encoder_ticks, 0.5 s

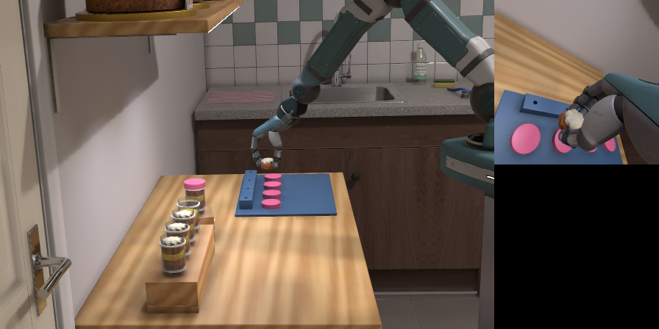R joints 58 37 105 1 0, 393 -496 124, 0 0 -100, 54 -84 0, 30, tips 16 23 124, 21 68 125, 4 68 125. Torso joints 696. Base. Camera 1238 1236 643, -40 -88 -26, -91 42 -3
2703,2471,3238,2060,2044,30,16,23,124,21,68,125,4,68,125,696,0,0,2048

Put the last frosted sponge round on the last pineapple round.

2568,2427,3238,2106,2050,15,16,28,123,21,66,124,4,65,125,696,0,0,2048
